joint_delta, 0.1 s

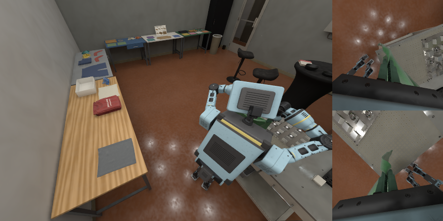R joints 131 33 -84 109 -81 97 -55, 460 -122 332, 20 0 -98, -73 -66 -15, 5. L joints 127 35 -78 111 96 -101 118, 457 129 332, 21 0 -98, 64 -76 14, 5. Torso joints 442. Base. Camera -705 -12 1187, 46 52 -72, 75 -66 0

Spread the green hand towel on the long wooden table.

R500501500501499500499495 L500499499499500499502495 B503517561
